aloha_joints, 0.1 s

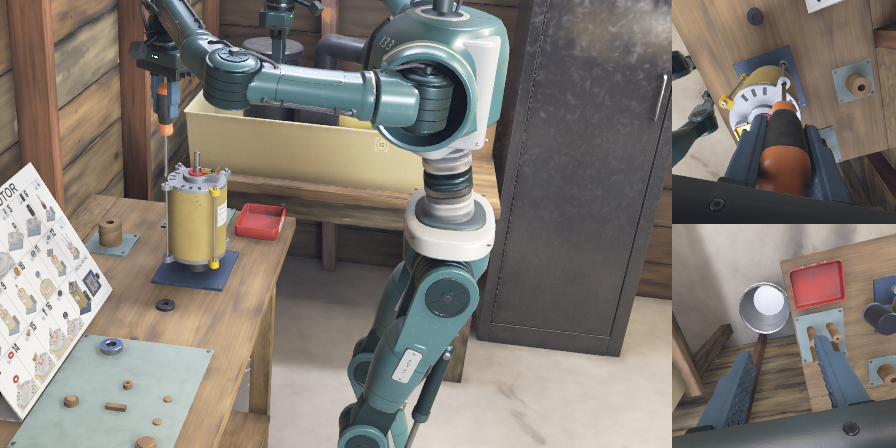R joints 119 69 -104 118 105 -98 48, 375 -305 385, -1 -1 -100, -1 100 -1, 50. L joints 93 15 -79 71 89 -102 -65, 532 52 370, 1 0 -100, 85 -52 1, 29. Torso joints 478. Base. Camera 67 1611 921, 7 -90 -43, -99 -11 7
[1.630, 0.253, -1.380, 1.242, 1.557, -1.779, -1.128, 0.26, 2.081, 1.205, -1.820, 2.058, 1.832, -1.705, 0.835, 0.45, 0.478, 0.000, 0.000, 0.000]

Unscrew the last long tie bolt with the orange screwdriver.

[1.617, 0.258, -1.372, 1.254, 1.543, -1.773, -0.593, 0.01, 2.078, 1.205, -1.822, 2.057, 1.830, -1.702, 0.834, 0.45, 0.479, 0.000, 0.000, 0.000]
